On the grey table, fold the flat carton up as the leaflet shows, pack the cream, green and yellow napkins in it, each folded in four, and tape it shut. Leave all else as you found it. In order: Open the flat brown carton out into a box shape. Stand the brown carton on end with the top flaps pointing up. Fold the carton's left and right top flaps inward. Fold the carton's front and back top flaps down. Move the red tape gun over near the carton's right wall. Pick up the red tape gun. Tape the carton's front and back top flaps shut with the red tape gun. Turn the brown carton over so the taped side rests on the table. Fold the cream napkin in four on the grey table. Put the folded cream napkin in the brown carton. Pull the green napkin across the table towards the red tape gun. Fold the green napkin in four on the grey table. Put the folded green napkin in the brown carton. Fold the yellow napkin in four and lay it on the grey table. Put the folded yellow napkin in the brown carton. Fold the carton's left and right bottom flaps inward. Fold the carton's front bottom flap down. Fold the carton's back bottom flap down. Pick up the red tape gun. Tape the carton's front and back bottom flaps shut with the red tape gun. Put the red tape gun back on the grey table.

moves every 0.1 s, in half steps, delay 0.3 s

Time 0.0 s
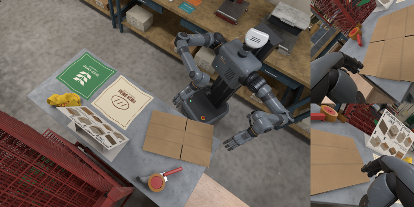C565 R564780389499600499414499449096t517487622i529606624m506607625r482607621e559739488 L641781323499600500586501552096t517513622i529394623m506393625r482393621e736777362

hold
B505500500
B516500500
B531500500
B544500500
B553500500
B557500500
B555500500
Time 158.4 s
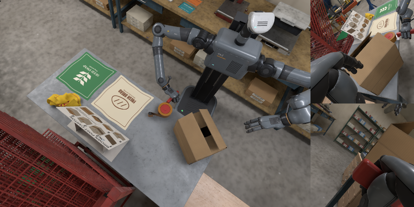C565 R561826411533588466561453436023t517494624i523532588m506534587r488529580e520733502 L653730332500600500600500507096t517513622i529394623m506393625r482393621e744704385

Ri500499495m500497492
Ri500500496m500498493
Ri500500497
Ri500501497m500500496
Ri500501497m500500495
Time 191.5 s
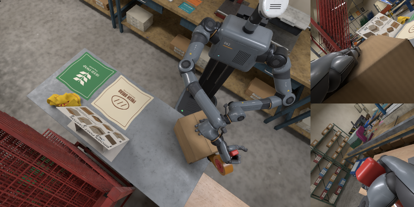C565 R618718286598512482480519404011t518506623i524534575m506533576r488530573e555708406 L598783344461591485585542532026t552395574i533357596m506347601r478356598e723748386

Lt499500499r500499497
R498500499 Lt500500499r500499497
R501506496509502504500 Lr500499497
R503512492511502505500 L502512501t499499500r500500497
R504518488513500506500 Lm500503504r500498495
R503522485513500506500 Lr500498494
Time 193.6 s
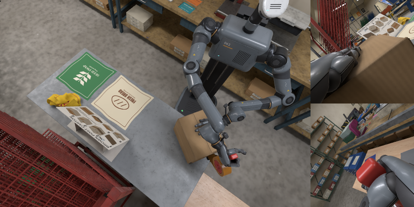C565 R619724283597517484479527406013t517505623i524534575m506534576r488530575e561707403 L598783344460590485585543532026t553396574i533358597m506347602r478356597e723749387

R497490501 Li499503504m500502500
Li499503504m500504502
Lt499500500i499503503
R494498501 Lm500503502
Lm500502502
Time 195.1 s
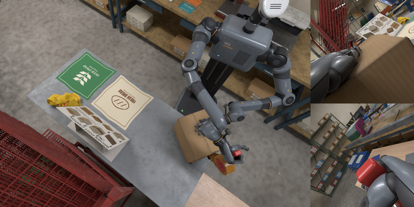C565 R620717287598518488484522404013t517505623i524534575m506534576r488530575e556704405 L598783344460591485585542531027t552396574i533357596m506347601r478356597e723748387

R480478532494502498500e454492529 Lt498499500
R482482534494502498500e457494527 Lt499500500r500502502
R482482534494500498500e461492524
R482484534494500498500e463498528 Lr500502503
R482486534494502498500e464502531 Lr500503503
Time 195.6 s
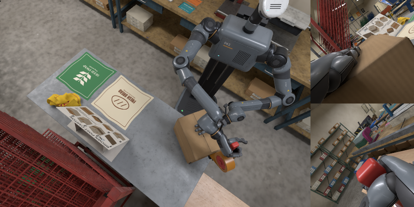C565 R616711295598512486485510402013t517505623i524534575m506534576r488530575e545708412 L598783344460591485585542531026t552395574i533357596m506347601r478356597e723748387

R483494535494502498500e466498528 Lt499500500r500502502
R485498533494500498500e471506528
R483498535492500497500e474516531 Lr500502503
R482500536491500496500e477524533
R482500536488500496500e485538536
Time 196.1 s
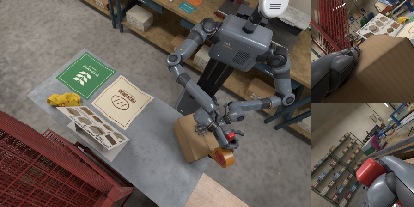C565 R613707303599505485485499401013t517505623i524534575m506534576r488530574e539712418 L598783344460591485585542531026t552395574i533357596m506347601r478356597e723748387

R483502535486500495500e493546534 Lr500502502
R485502533486500495500e500550532 Lr500501501
R484502530487502494500e507550529 L503510499
R486502527491502496500e502532526 Lr500502502
R487502525496500499500e491514523 L501508498
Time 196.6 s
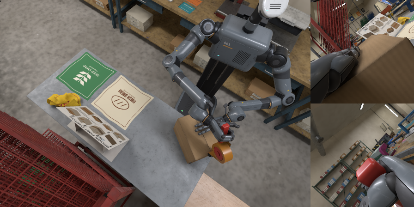C565 R609706313599497485485483403013t518505623i524534575m506534576r488530574e537728428 L598783344460591485585542532026t551395574i533357596m506347601r478356597e723749387

R487502525e486506524
R486504527500500500500e485506526 L501506498t500500501i499503503
R487504525e485504526 Lt504501501
R491504520e486500520 Lt505501500i499503502
R493502514e487496515 Lt503501500i499503502m500503504
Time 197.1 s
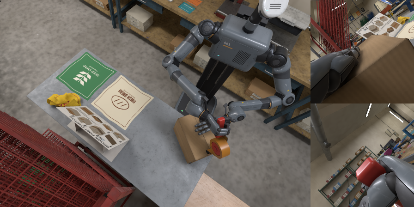C565 R606706320599494485484478404012t518505623i524534575m506534576r488529573e537735434 L598783344461591485585542532026t551395574i533357597m506347601r478356597e723748387

R496502509e490496510 Lt503501500i499503502r500501501
R497502505e494498505 Li499502502
Re496498502 Li499501501m500502503
Re497496501 Li499500501
Re498496499 Lm499504504r500501501
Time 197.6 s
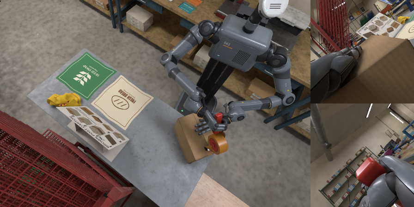C565 R604707325599493485483477404012t518505623i524534575m506534576r488529573e534736439 L598783344461591485585542532027t557397574i533359597m506347602r478356597e723748386

Re498496499 L501508498i499501502m499506507
Re496496499 Lt500500499i499502503m499505506
Re494494501 Li499503504m499504504
R499504504502502501500e490492508 Li499503503m499506507
R500504510502504501500e485490514 Li499502502m499502502
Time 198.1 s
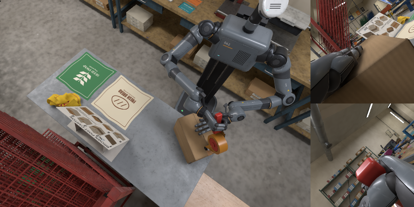C565 R604707325599493485484477404012t518505623i524534575m506534576r488529573e534736439 L598783344461591485585542532028t558397574i533358596m506347602r478356597e723748386

R497504515e484492516 Lr500499500
R496504517e486492517 L503508499i499502502
R494504515e488494518 L506498499502500494500i499502502
R491504516e488496518 L509488501502502494500m499503502r500501500
R493504517e488496518 L509482504503502495500i499502503m499501501
